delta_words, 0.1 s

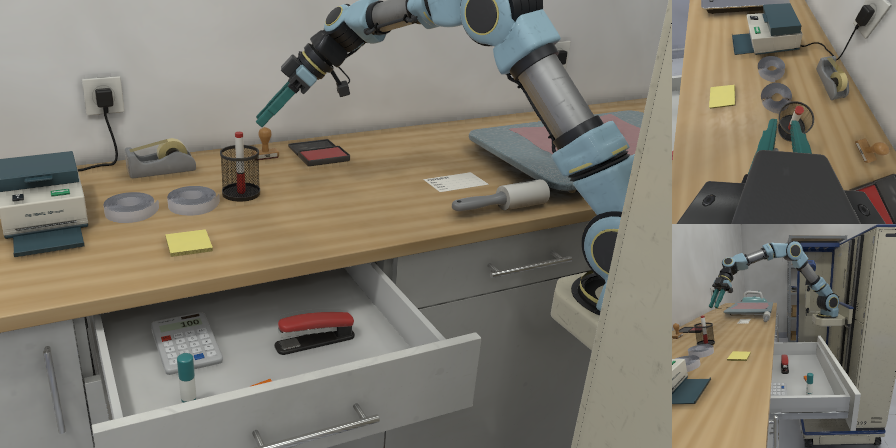R -137 456 1394, -68 74 -5, -7 0 100, 20. Camera 1537, 1 44 90, 100 -2 0

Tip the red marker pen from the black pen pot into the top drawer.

R left 13 down 11 away 43 tipnear 1 cw 1 tipleft 2
